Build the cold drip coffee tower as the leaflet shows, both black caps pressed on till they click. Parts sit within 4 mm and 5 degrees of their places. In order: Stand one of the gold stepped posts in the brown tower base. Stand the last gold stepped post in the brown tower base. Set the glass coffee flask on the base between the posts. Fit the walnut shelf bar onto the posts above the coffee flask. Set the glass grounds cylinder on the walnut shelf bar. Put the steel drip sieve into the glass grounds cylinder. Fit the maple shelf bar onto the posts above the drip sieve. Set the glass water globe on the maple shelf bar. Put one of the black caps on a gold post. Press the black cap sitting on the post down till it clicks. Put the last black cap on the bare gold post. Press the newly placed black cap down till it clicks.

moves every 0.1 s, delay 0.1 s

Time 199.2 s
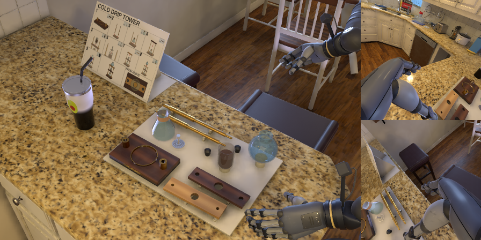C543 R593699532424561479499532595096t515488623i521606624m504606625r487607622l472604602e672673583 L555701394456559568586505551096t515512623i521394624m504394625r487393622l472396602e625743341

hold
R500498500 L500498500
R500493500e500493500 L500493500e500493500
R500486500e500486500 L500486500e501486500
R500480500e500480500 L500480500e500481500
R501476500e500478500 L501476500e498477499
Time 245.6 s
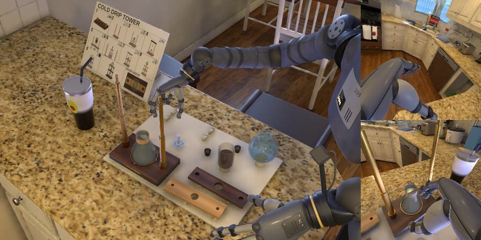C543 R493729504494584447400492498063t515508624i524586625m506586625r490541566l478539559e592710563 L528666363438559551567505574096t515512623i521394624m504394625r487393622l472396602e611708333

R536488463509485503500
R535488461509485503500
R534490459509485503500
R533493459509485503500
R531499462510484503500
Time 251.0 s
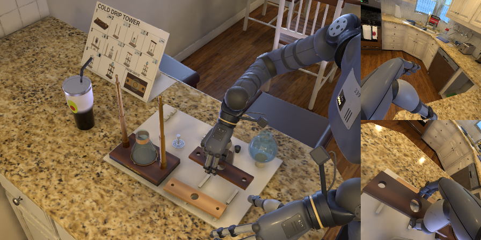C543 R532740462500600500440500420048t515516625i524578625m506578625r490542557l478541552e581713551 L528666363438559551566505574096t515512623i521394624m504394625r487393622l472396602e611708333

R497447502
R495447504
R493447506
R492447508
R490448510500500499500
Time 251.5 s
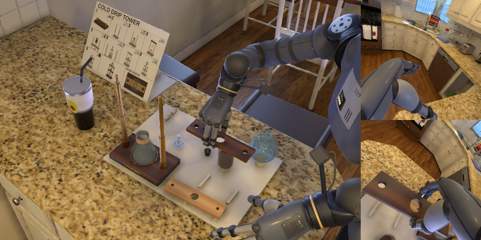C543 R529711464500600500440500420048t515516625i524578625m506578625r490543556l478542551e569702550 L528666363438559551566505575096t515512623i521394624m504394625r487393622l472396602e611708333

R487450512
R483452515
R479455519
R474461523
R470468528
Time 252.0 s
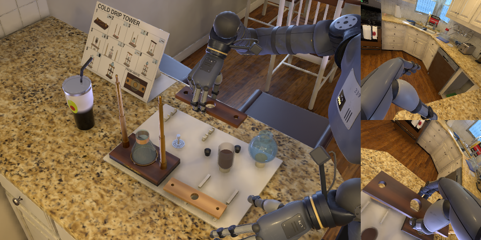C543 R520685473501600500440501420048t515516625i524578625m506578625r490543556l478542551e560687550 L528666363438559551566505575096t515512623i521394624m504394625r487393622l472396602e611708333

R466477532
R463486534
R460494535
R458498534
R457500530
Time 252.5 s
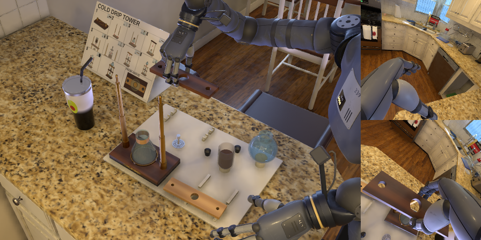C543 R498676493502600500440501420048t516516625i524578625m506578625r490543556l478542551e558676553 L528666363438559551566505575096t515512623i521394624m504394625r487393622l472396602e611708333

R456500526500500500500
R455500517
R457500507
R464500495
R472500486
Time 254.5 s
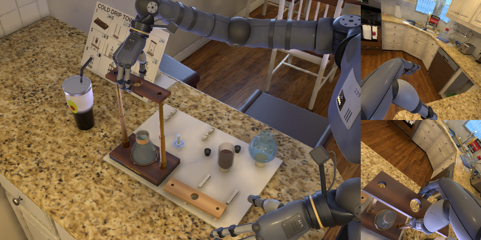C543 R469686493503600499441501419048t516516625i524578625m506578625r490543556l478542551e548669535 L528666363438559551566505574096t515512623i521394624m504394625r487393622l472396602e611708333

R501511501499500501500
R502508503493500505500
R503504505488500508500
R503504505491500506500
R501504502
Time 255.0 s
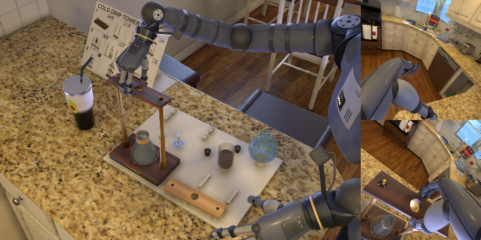C543 R469691494495599489441488420048t516516625i524578625m506578625r490543556l478542551e552677540 L528666363438559552567505574096t515512623i521394624m504394625r487393622l472396602e611708333

R499502497
R498501494
R497501494
R497501496501500499500
R497500497504500497500
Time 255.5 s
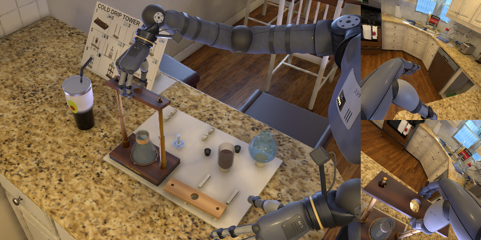C543 R468692493495599488441487420048t516515625i523578625m506578625r490543556l478542551e552679540 L528666363438559551566505575096t515512623i521394624m504394625r487393622l472396602e611708333

R498500498508500495500
R500500498508500494500
R501500500506500496500
R502500502503500498500
R503500504
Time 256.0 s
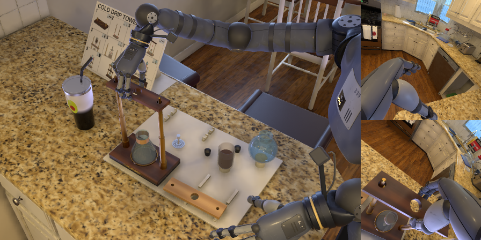C543 R468692492503600499441501419048t516515625i523578625m506578625r490543556l478542551e549673536 L528666363438559551566505575096t515512623i521394624m504394625r487393622l472396602e611708333

hold
hold
hold
hold
hold
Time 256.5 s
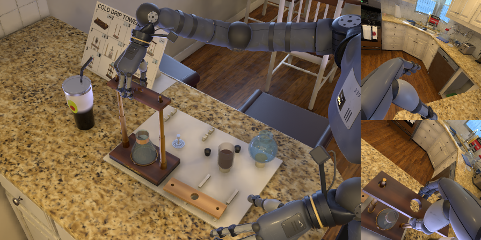C543 R469693493503600499441501419048t516515625i523578625m506578625r490543556l478542551e549673536 L528666363438559551566505575096t515512623i521394624m504394625r487393622l472396602e611708333

R500509501
R501518501
R501525501e504511505
R500528500
R500530500
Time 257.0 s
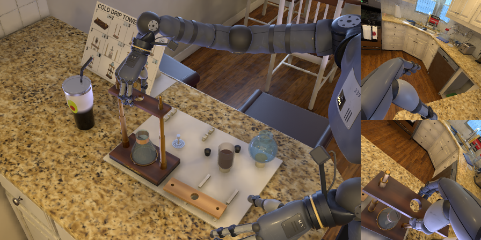C543 R469701494503600499441501419048t516515625i523578625m506578625r490543556l478542551e550677537 L528666363438559551567505574096t515512623i521394624m504394625r487393622l472396602e611708333

R500531500
R500531500
R500530500
R500529501
R500526500
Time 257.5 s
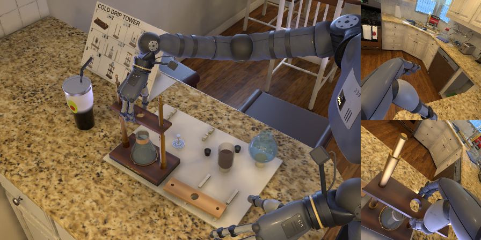C543 R469718493503600499441501419048t516515625i523578625m506578625r490543556l478542551e553685537 L528666363438559551567505574096t515512623i521394624m504394625r487393622l472396602e611708333

R501521500
R501515500
R500507500
hold
hold
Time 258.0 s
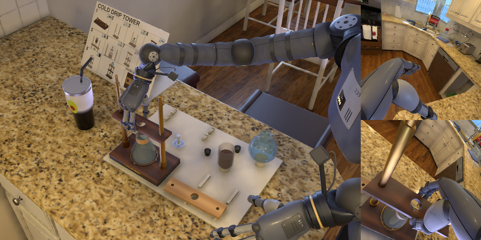C543 R469726494503600499441501419048t516515625i523578625m506578625r490543556l478542551e554689536 L528666363438559551566505574096t515512623i521394624m504394625r487393622l472396602e611708333

Rt502536489i499481496
Rt501528493i500486498m499486497
Rt500510499i500495500m500495500
Rt500499500i499501500m500501500
R501500500t500498500i499502500m500502500
Rt500497500i500503500m500503500
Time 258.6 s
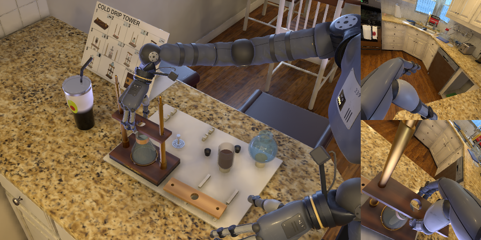C543 R469726493503600499441501419050t515514625i524579626m506579626r490543556l478542551e554689536 L528666363438559551566505574096t515512623i521394624m504394625r487393622l472396602e611708333

Rt500497500i500504500m500504500
Rt500493500i500507500m500507500r500500503l501498504
Rt500495500i500504500m500504500r500499504l500499503
R500499500t500498500r500498507l501498505
Rl500500503
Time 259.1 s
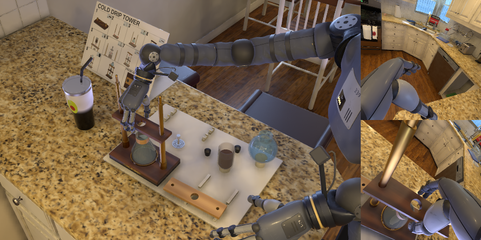C543 R469726493503600499441501419064t515507625i524586626m506586625r490542559l478541554e554689536 L528666363438559551566505574096t515512623i521394624m504394625r487393622l472396602e611708333

Rt500498500i500502500m500502500r500501503l500500503
R500493500t500491500i500509500m500510500r500500502l500500502
R500482500i500509500m500509500r500500502
R502476502l501500501
R506476504499501499500r500499501l501500501
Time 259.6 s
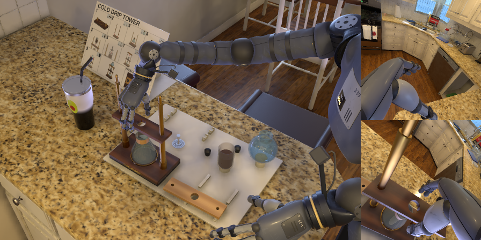C543 R469721493503600499441501419081t515499625i524595626m506595626r490541565l478540558e554687537 L528666363438559551566505574096t515512623i521394624m504394625r487393622l472396602e611708333

R514483509498502497500
R521492513496503496500l500499501
R529499518494503494500
R535501520493504493500
R540502521491505492500e529515535
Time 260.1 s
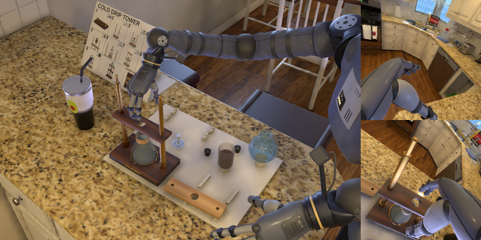C543 R478715498508599493438500422083t515498625i524595626m506596625r490540566l478539559e559690546 L528666363438559552567505574096t515512623i521394624m504394625r487393622l472396602e611708333

R546503520490506490500
R549505517489506489500
R551508513489506488500
R551511506488507488500
R550514498488507488500
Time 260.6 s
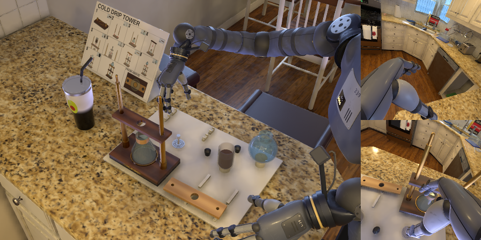C543 R504718507523594473429497430083t515498625i524595626m506596625r490540566l478539559e579699564 L528666363438559552567505574096t515512623i521394624m504394625r487393622l472396602e611708333

R548516489488507487500
R544518481488507488500
R538519475489506489500
R532519472490505490500
R524521473492504493500
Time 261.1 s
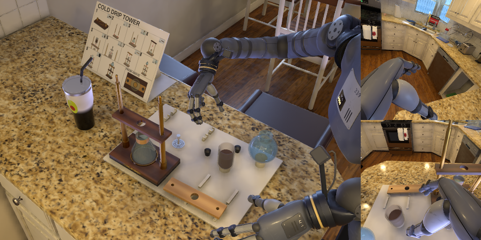C543 R529726499536579450420499440083t515498625i524595626m506596625r490540566l478539559e600707571 L529666363438559551567505574096t515512623i521394624m504394625r487393622l472396602e611708333

R517524477495503495500
R511524483
R507522489499501499500
R504514494
hold
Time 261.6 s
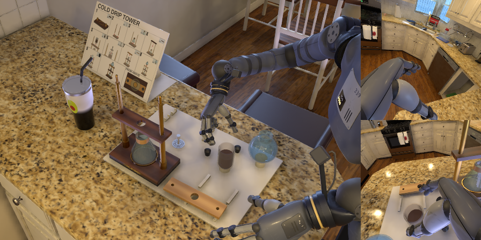C543 R538738487539571442417501444083t515498625i524595626m506596625r490540566l478539559e608714567 L528666363438559551566505574096t515512623i521394624m504394625r487393622l472396602e611708333

hold
R500500500
hold
R500502500t500504500i500496500m500495500
R502509498
R503517495t500504500i500496500m500495500
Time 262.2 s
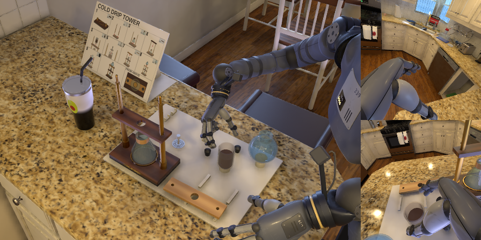C543 R538740487539571442417500445078t515500625i524593626m506593625r490540566l478539559e608714567 L528666363438559551567505574096t515512623i521394624m504394625r487393622l472396602e611708333

R504523493t500504500i500496500m500495500
R505524494t500504500i500496500m500495500
R504520495t500504500i500496500m500495500
R503515496t500504500i500496500m500495500
R502507498t500504500i500496500m500495500
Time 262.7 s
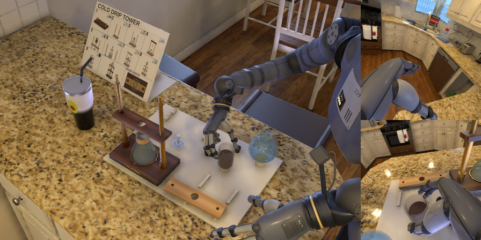C543 R540751483540571441417501445065t515506625i524587626m506585626r490540566l478539559e611718564 L528666363438559551566505574096t515512623i521394624m504394625r487393622l472396602e611708333

Rt500504500i500496500m500495500
Rt500504500i500496500m500495500
R500500500t500504500i500495500m500495500
Rt500504500i500495500m500498500
R500500500t500499500i500495500m500500499
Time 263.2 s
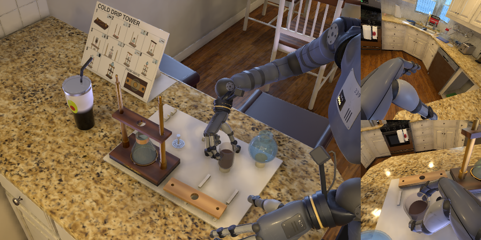C543 R541752483539571441417500445054t515511625i524580626m506579626r490540566l478539559e611719563 L528666363438559551566505574096t515512623i521394624m504394625r487393622l472396602e611708333

Ri500495500
Rt500506499i500498499m500496499
Rt501517498i500495499m500492499r500501498l501501498
Rt501524497i499492499m500489498r500500497
Rt501522497i499490499r500500497l501500497
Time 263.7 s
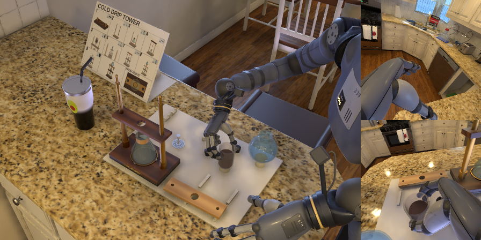C543 R541752483539571442417501445050t515513624i524578625m506578625r490540565l479540558e611719563 L528666363438559551567505574096t515512623i521394624m504394625r487393622l472396602e611708333

Rt501523496i499488498m500487497r500500497l500500498
Rt501522496r500500497l500500498
Rr500500497l500500498
R500497500r500500497l501501498
R500488500
R500477500t502523496r500501497l500501498
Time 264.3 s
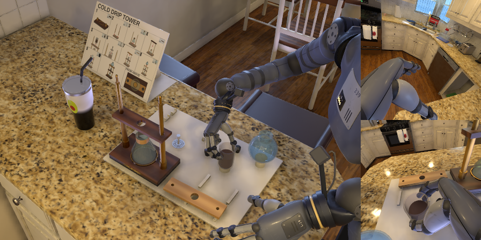C543 R541752483539571442417501445049t515513624i524577625m506578625r490540560l479540554e611719563 L528666363438559551567505574096t515512623i521394624m504394625r487393622l472396602e611708333

R499470501
R496468502499501500500
R488469505499504500500r500501499l500501498
R480472510500507500500
R472474513500510500500
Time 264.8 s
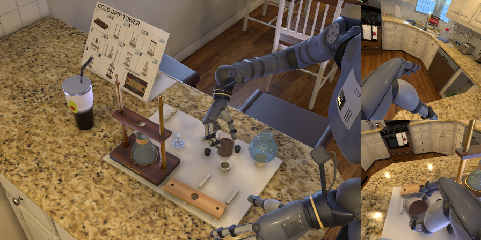C543 R538737484537571440415500447049t515513624i524577625m506577625r490541557l478541552e608715567 L528666363438559551566505574096t515512623i521394624m504394625r487393622l472396602e611708333

R466475515500512499500r500501499
R462475516501513499500
R461474516501514500500
R460473516500514501500
R459472515500515501500
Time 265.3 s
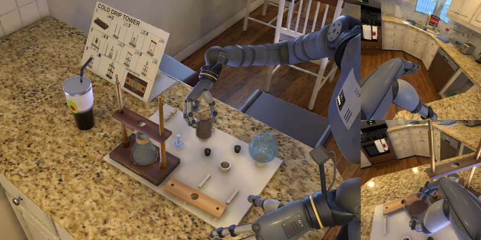C543 R519723492524571434406501467049t515513624i524577625m506577625r490542556l478542550e599710568 L528666363438559551566505575096t515512623i521394624m504394625r487393622l472396602e611708333

R458472513501515500500
R458473512501515500500
R457474510501516500500
R457474506501517500500
R457475501501517501500
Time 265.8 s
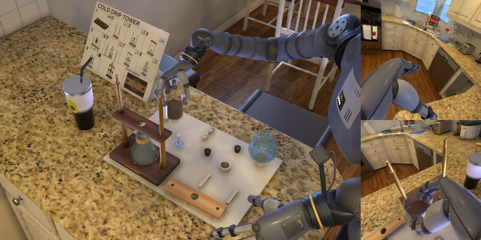C543 R495708500505572431400502495049t515513624i524577625m506577625r490542556l478542550e586705564 L528666363438559551566505575096t515512623i521394624m504394625r487393622l472396602e611708333

R459478496501516501500
R466484490501514500500
R474490486500512500500
R482498485500509501500t503523496r499501500
R489504487501506501500
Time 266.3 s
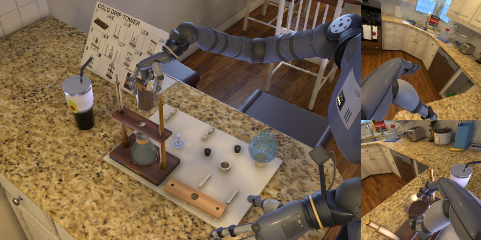C543 R473698496484572433403502524049t515513624i524577625m506577625r490542556l478542550e570700553 L528666363438559551566505575096t515512623i521394624m504394625r487393622l472396602e611708333

R495512492
R498515496500501500500
hold
R501502500
hold
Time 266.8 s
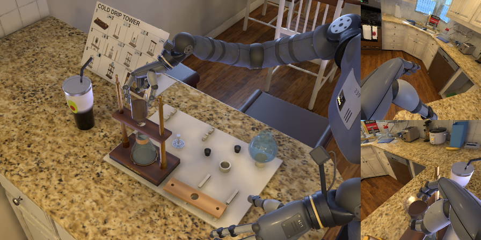C543 R470703493482573434404501528049t516513624i524577625m506577625r490543556l478542550e569702550 L528666363438559551566505574096t515512623i521394624m504394625r487393622l472396602e611708333

hold
hold
hold
R500501500
R500504500501501501500
R501505500
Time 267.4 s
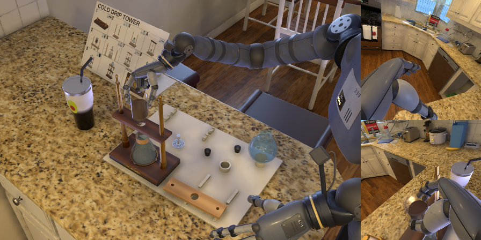C543 R471704493482573434404501528049t516513624i524577625m506577625r490543556l478542550e570702550 L528666363438559551566505574096t515512623i521394624m504394625r487393622l472396602e611708333

R501505500500500500500
R501505500
R500506500
R500505500
R500505500
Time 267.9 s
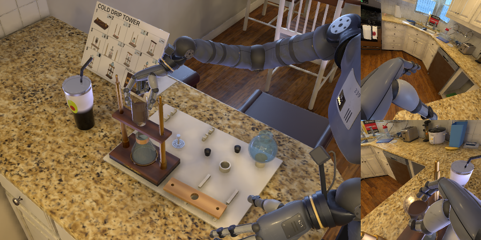C543 R471707493481573435404500528049t516513624i524577625m506577625r490543556l478542550e571704550 L528666363438559551567505574096t515512623i521394624m504394625r487393622l472396602e611708333

R501505500t500523496
R501505500
R500505500
R500505500
R500505500
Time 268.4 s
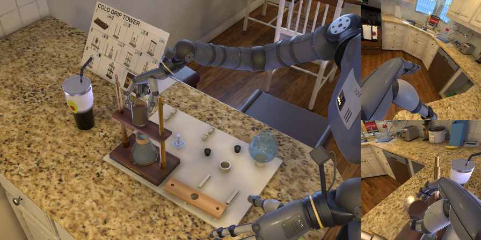C543 R471710493481573435404500528049t516513624i524577625m506577625r490543556l478542550e572705550 L528666363438559551567505574096t515512623i521394624m504394625r487393622l472396602e611708333

R500505501
R501504501
R501502500
hold
R500501500
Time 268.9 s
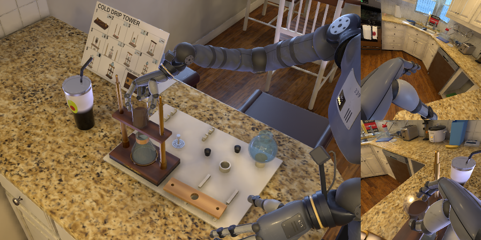C543 R471712493481573435404500528049t516513624i524577625m506577625r490543556l478542550e572706550 L528666363438559551566505574096t515512623i521394624m504394625r487393622l472396602e611708333

hold
Rt500513498i499494499m500493498
R500500500t500501500i500499500m500499500
Rt500499500i500501500m500501500
R500499500t500498500i500503500m500503500
Rt500497500i500504500m500504500
Rt499494500i500508500m500508500r500499502l500499501
R501496502t499494500i500509500m500509500r500497503l500499503
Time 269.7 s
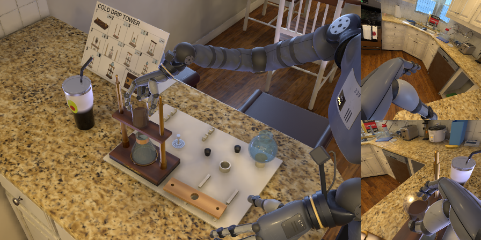C543 R471712493481573435404500528056t516510624i524580625m506580625r490543556l478542550e572706550 L528666363438559551567505574096t515512623i521394624m504394625r487393622l472396602e611708333

R502490508r500498506l501498506
R503483515r500500505l501499504
R504477521r500500503
R501474526r500500502l500500502
R493473528t500501500r500500502
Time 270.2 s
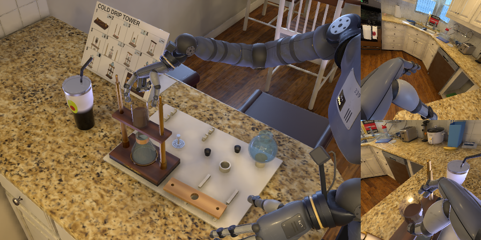C543 R472705499481573435404500529070t515504624i524589625m506589625r490541562l478540556e573703553 L528666363438559551567505574096t515512623i521394624m504394625r487393622l472396602e611708333

R487476526r500500502
R487482520r500500502l500500502
R490489513
R496494506l501500501
Rr500499501l501499501
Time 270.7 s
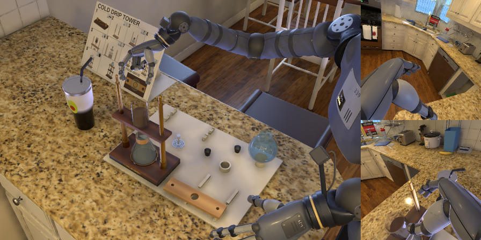C543 R467694511481573435404501528070t515504624i524589625m506589625r490541565l478540559e569696556 L528666363438559551566505575096t515512623i521394624m504394625r487393622l472396602e611708333

hold
R500500500
Rt499499500i499501500
Rt500496501i498505501m499488497
Rt500491500i495510500m499470484
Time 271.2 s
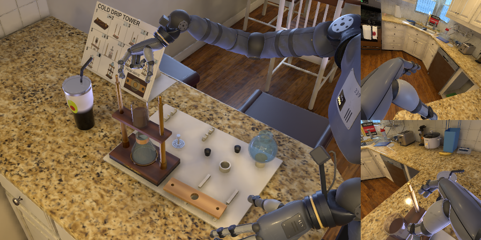C543 R467694511481573435404500528071t515504624i523590625m506589625r490540566l479539560e569695556 L528666363438559551566505574096t515512623i521394624m504394625r487393622l472396602e611708333

Rt500487499i494512499m499461466
Rt500488498i494510498m501470457
Ri498506498m501486469
Ri498502499m501496489
Rm500499495
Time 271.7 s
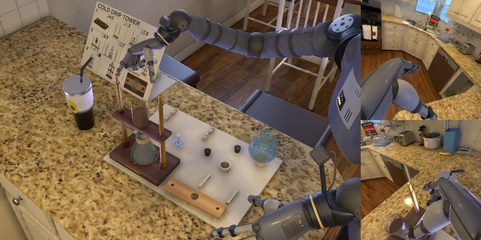C543 R467694511481573435404500528071t515488623i517605624m506544578r490540566l479539560e569695556 L528666363438559551566505574096t515512623i521394624m504394625r487393622l472396602e611708333

hold
hold
hold
hold
R505508502500499500500t500512502i500487502e507502506
R511517504500498500500t500517502i500482502
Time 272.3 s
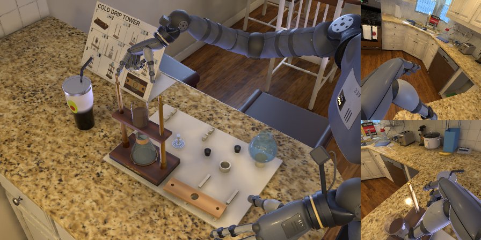C543 R467694511481573435404500528071t515488623i515605624m506543575r490540566l479539560e569695556 L528666363438559551566505574096t515512623i521394624m504394625r487393622l472396602e611708333

R517526506499497500500i500485501
R521531507499497500500t500510500i500489500
R525536508499497500500t500509500i500489500
R527539508499496501500t500511500i500489500
R527541508499496501500t500510500i500495500
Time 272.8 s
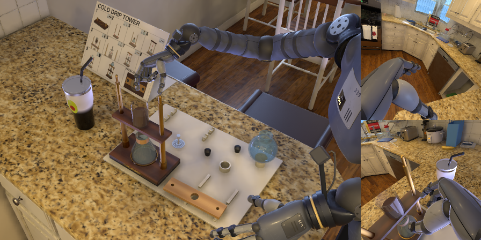C543 R478711515484572433403500523037t515510625i515580626m506543575r490540566l479539560e581702562 L528666363438559551567505574096t515512623i521394624m504394625r487393622l472396602e611708333

R527541509499496500500t500498500
R528542509499496500500t500503499i500492499m500500499r500500499l500500499
R528542509499496500500t500502500i500498500r500501500l500501500
R527542508500496500500t500504500l501500500
R525541506500496500500t500506499i500496499r500500499
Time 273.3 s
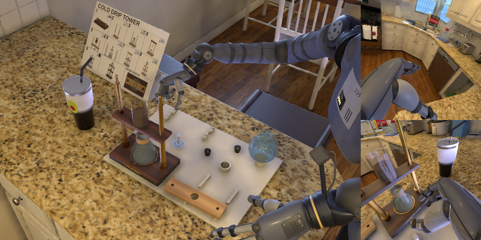C543 R493733519489571431401500516027t515517625i516573625m506543574r490540566l479539559e599709568 L528666363438559551567505574096t515512623i521394624m504394625r487393622l472396602e611708333

R520540502499496500500t500502500i500501500m500500501r500499500l500499500
R514536497
R507529493
R503521492l500501500
R501511495r500501500
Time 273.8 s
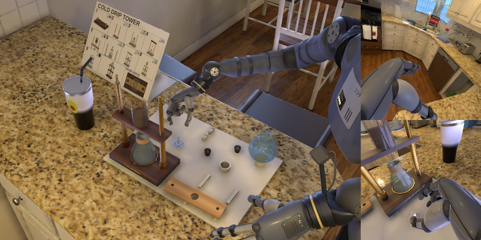C543 R502752518492571430401500512025t515519625i516575625m506543574r490540566l478538560e608715566 L528666363438559551566505574096t515512623i521394624m504394625r487393622l472396602e611708333

hold
hold
R500499500500499500500
hold
hold
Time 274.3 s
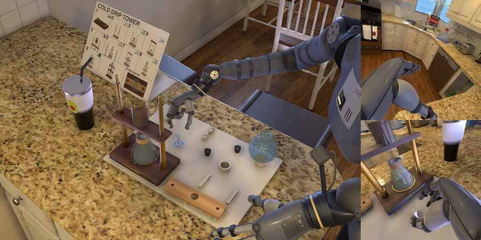C543 R502754517492571430401500511025t515519625i516575625m506543575r490541566l478539560e608716565 L528666363438559551567505574096t515512623i521394624m504394625r487393622l472396602e611708333

R499505497t500505500i500496500
R499510494t500506500i500495500
R499513492500500499500t500506500i500495500
R499514492t500505500i500495500
R499513492t500505500i500495500
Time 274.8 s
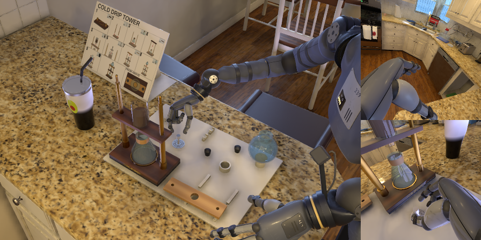C543 R501758515493571430401501511017t515525625i516570626m506543574r490541566l478539560e607717563 L528666363438559551566505574096t515512623i521394624m504394625r487393622l472396602e611708333

R499510495t499505500i499495500
R500504497t500505500i500495500
R500501499t500506500i500494500
Rt500506500i500494500
Rt500506500i500494500
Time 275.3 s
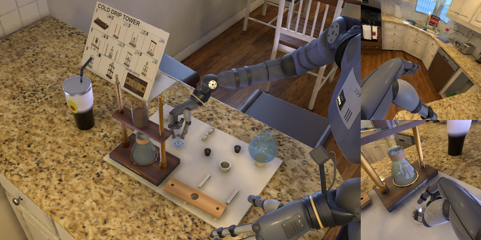C543 R501762513493571430401501511005t515533625i516562626m506543574r490541566l478539560e606719561 L528666363438559551566505574096t515512623i521394624m504394625r487393622l472396602e611708333

Rt500501500
Rt500505498i501495498m500500499
Rt501510496i502491496m500500497r500500497l501500498
Rt501514495i502489496
Rm500500497r500500497l501500497
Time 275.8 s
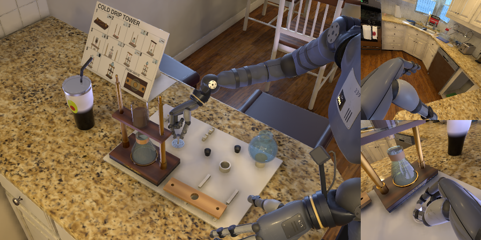C543 R501762513493571430401501511001t515535624i516559625m506543573r490541564l479539558e606719561 L528666363438559551566505574096t515512623i521394624m504394625r487393622l472396602e611708333

Rm500500497r500500497
Rm500500497l501500498
Rm500500497r500500497l500500498
R500498500
R500489500t502511497m500500497r500501497l500500498
R500477500
